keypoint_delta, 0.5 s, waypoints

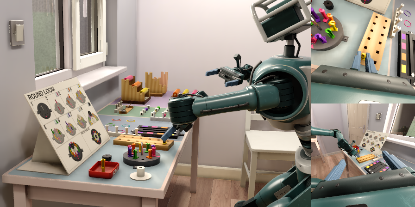R 285 269 1833, -75 7 -65, -64 -28 71, 110. L 47 470 1568, -66 75 9, 14 0 99, 14. Base. Camera 1259, 0 21 98, 100 -2 0

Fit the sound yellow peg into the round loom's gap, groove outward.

L500452497498500496500500506 B500500500
